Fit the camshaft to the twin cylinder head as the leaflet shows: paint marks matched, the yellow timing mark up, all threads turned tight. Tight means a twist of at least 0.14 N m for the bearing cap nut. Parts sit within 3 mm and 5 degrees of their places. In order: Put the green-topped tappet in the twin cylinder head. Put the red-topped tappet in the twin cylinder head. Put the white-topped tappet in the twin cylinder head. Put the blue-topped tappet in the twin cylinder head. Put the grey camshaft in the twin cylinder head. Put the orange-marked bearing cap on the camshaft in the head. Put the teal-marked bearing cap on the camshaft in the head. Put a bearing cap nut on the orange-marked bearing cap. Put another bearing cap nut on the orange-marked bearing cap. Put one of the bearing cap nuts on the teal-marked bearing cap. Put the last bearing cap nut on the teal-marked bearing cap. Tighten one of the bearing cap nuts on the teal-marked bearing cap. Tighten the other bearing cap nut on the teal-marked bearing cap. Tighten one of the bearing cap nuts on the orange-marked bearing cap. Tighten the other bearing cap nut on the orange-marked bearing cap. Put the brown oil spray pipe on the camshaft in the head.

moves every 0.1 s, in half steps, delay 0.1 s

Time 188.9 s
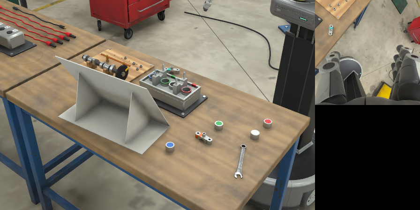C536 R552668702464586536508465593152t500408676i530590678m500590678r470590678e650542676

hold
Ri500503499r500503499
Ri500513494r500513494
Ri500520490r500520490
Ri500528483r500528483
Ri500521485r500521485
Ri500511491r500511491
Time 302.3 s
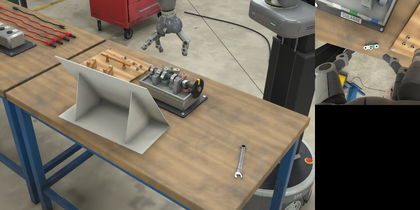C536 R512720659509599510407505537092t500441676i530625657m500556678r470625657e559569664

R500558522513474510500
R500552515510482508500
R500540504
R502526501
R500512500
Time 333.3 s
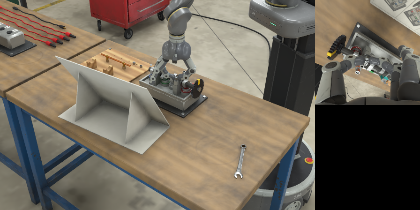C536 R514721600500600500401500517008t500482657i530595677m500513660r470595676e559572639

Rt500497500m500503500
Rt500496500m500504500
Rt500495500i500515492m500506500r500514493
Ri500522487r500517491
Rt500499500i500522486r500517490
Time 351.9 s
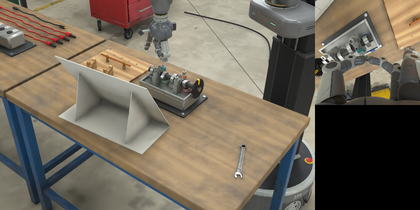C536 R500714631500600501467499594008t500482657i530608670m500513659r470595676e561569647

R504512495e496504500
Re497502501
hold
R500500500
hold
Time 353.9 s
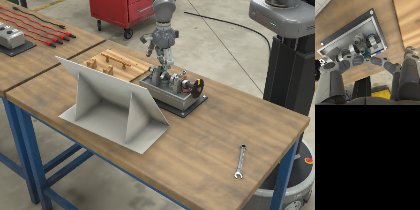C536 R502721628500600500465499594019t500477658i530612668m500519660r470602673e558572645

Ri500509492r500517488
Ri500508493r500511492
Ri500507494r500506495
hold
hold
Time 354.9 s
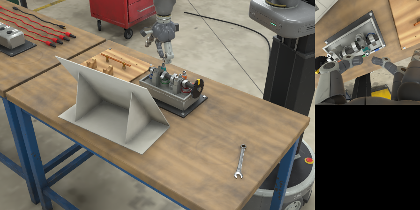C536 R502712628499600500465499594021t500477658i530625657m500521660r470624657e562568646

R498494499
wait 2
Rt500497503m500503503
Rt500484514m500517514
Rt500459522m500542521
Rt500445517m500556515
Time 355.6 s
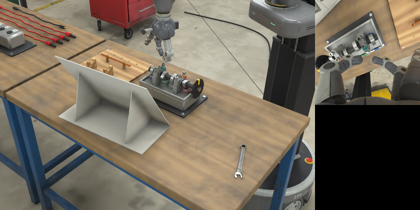C536 R502711628500600500465499594030t500473662i530625657m500526665r470625657e563566646

Rt500447505m500550504
Rt500469498
Rt500483496m500513497
Rt500493498
Rt500495498
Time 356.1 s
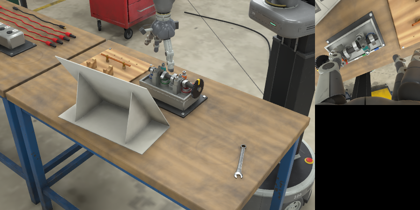C536 R502711628500600500465499594152t500412677i530625657m500588679r470625657e563566646

R500500500500496500500t500506499m500492500
R500502500500490500500t500511499m500488500
R499502497500484500500t500510500m500489500
R497502497500484500500t500509499m500489499
R497502497500484500500t500508500m500489500
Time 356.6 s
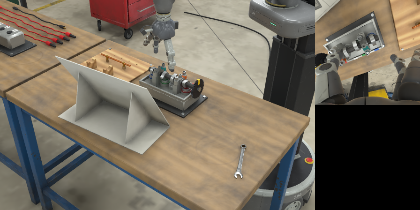C536 R502711628499600500458499591137t500418676i530625657m500578678r470625657e563567647

R499504497500484500500t500507500m500489500
R498504499500484500500t500506500m500488500
R499502497500484500500t500507500m500488500
R499502497500484500500t500508499m500488500
R499504497500486500500t500508499m500488500
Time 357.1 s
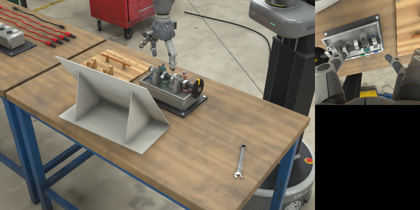C536 R501712627499600500445499583109t500428677i530625657m500561678r470625657e562567648

R499504497500486500500t500508499m500488500
R499502497500484500500t500509500m500488500e493504512
R499502497500484500500t500510500m500488500
R498504499500484500500t500510500m500488500
R497504497500484500500t500510500m500488500
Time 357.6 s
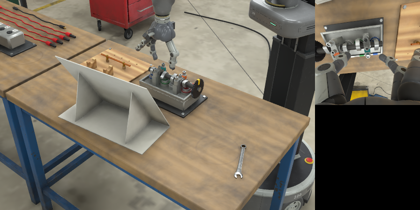C536 R501713626499600500433499574079t500440676i530625657m500543678r470625657e560568650

R497504497500484500500t500509500m500488500
R498510499500486500500t500512500m500488500
R500518500500488500500t500512500m500488500
R505518493500492500500t500512500m500494500
R515510485t500512500m500495500
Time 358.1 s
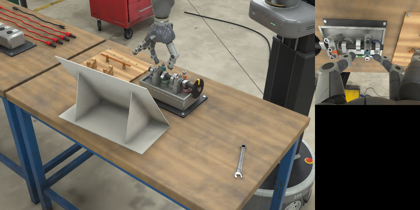C536 R500716626499600501422499563047t500455676i530625657m500525678r470625657e558570650

R526502494t500512500
R533498520t500512500
R516500539t500512500m500497499
R488502545t500500499m500489497r500499501
R462500523t500503498i500497503m500488496r500496504
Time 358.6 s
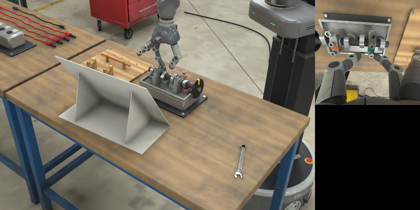C536 R505717628499600501422499562029t500472676i530625657m500524679r470625657e560568651

R460500488t500505498i500492506m500487496r500493506
R485500463t500499501i500501499m500501501r500501499
R516498457t500503500i500502498m500501501r500503498
R539500479t500505499i500498502m500499499r500502498
R540498514t500508498i500492506m500491497r500494504
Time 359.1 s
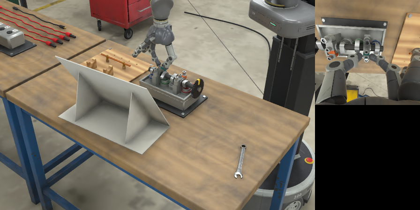C536 R501717625500600501422500562019t500473676i530623659m500515677r470622660e558571650

R523502538m500486495r500492506
R495504548i500492506r500492506
R467500521i500492505r500492505
R460500488t500498502i500510492m500510503r500510492
R478500465i500513490r500512491
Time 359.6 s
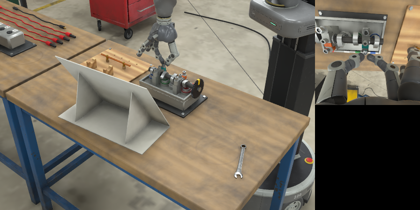C536 R502717631500600500422500562006t500478674i530612667m500507674r470612666e558570653

R511500459m500512504r500510492
R539502479t500503500m500505501r500504497e514488493
R540498512t500501500m500501500
R517500537
R486502544m500491498
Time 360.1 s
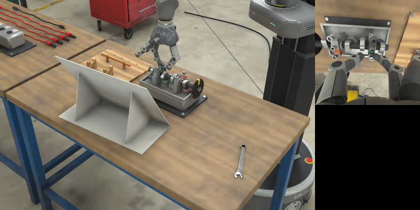C536 R504717626499600501422498562027t500478676i530625657m500527680r470625657e560569650

R463500521
R460500488m500499500
R480500464
R511500457t500506498
R540502477
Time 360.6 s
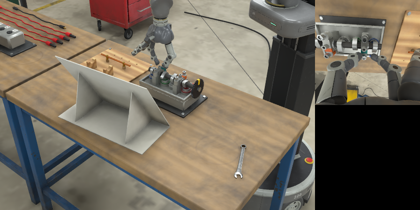C536 R499717628500600500422500562022t500474677i530625657m500519678r470625657e557571651

R542498513t500502500
R520500536
R485502546m500491497
R460500523m500494498
R460500488m500499500
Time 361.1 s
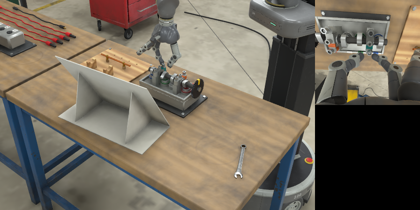C536 R503717631499600500422499562020t500478676i530625657m500521678r470625657e559569652

R480500464t500502499
R511500457
R539500479
R540498512
R520500536
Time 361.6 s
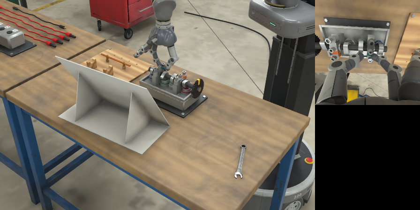C536 R503717625499600501422499562022t500477676i530625657m500522679r470625657e559570649

R486502544m500492497e491504533
R460500523
R460502488m500499499
R481500462
R511500457m500500501
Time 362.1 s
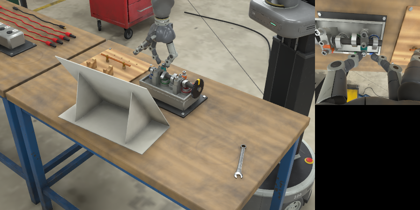C536 R500717630500600500422500562024t500473677i530625657m500520677r470625657e557571653

R539502479t500504499
R540498512t500501500
R520500536
R488502545m500492497
R461500521m500495498
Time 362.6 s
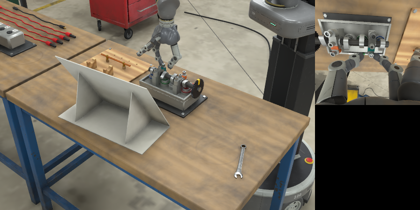C536 R505717629499600501422499562023t500478676i530625657m500524679r470625657e560569651

R460500488m500499500
R480500464
R511500457t500506498
R540502477
R540498512
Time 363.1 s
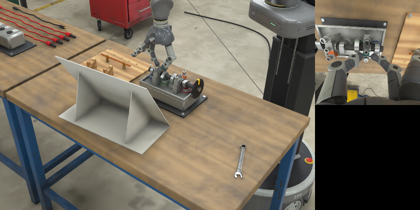C536 R500718625500600501422500562020t500476676i530625657m500520678r470625657e558571650

R520500536m500498499
R488502545t500500501m500492497
R462500523m500494498
R460502488m500498499
R480500464t500502499m500500501e489512489
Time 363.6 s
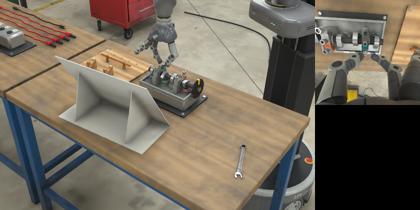C536 R501717632500600500422500562021t500476677i530625657m500520678r470625657e558570653

R511500457
R539502479m500501500
R540498512
R520500534m500498499
R488502545m500492498
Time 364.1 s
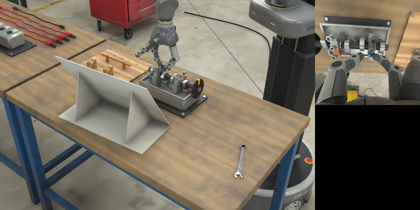C536 R504717626499600501422498562026t500478676i530625657m500527680r470625657e559569650

R469500533m500494499
R481502514m500498500
R495500502
Rm500501500
hold
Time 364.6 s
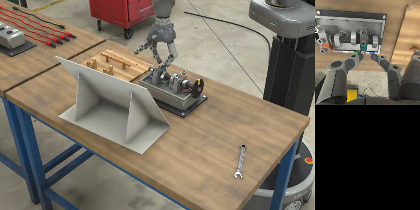C536 R501717633500600500422500562020t500476676i530625657m500519678r470625657e558570654

R489500491t500503499
R475500472
R483500458t500504499
R509500456t500507498
R537500479t500505499
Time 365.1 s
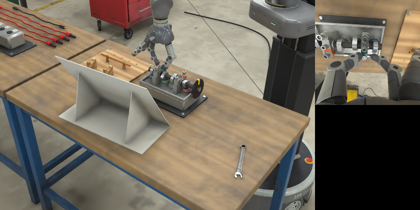C536 R499718627500600500422499562022t500475676i530625657m500520678r470625657e557572651

R542498513t500501500
R520500536t500499501
R486502544m500492498
R462500523t500499500m500494499
R460502488m500498500
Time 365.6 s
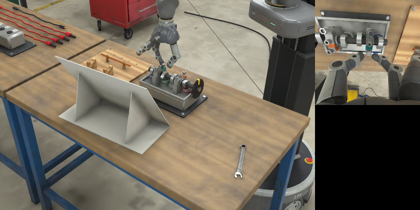C536 R503717631499600500422499562020t500478676i530625657m500521678r470625657e559569652

R480500464
R511498457t500506498m500501500
R539502479t500504499
R540498512t500501500
R520502534e504490528
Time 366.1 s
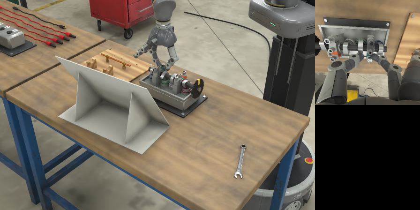C536 R502717625499600501422499562021t500478676i530625657m500522678r470625657e559570649

R488504545m500492498e488506534
R462500523m500494499e483514519
R460500486m500498500e483518495
R479500463
R511500457t500506499m500501500
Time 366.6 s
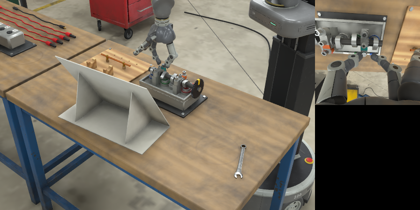C536 R500718630500600500422500562023t500473677i530625657m500519678r470625657e557571653

R539500479t500504499
R542498513
R520502534
R486504544t500499500m500492498
R460500523m500494499
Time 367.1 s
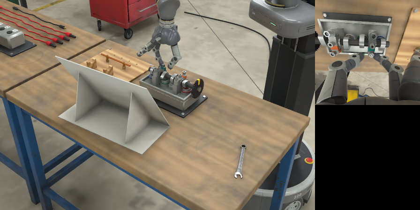C536 R505718628499600501422499562023t500478676i530625657m500524679r470625657e559569651

R460500488m500498500
R481498462t500502500
R512500455t500506499m500501500
R537502479
R540498512
